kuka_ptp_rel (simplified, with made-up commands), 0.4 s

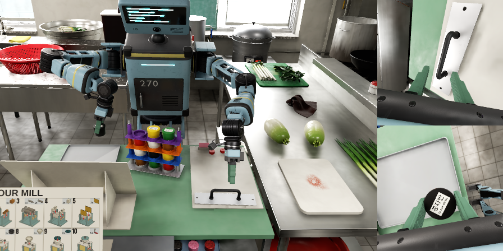R joints 126 48 -115 122 -90 90 -17, 399 -268 996, -1 -28 -96, -100 4 0, 55. L joints 105 35 -103 60 79 -48 -60, 721 312 940, 52 -2 -85, -85 4 -52, 44. Torso joints 471. Base. Camera 1737 84 1733, -88 4 -47, 4 100 3

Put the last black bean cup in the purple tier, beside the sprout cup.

R: PTP_REL {A1 2.57, A2 -11.77, A3 6.39, A4 -4.04, A5 7.45, A6 2.84, A7 -0.55}
R: GRIP(48.9)
L: PTP_REL {A1 -0.24, A2 -0.12, A3 -0.02, A4 -0.25, A5 0.08, A6 0.11, A7 -0.13}
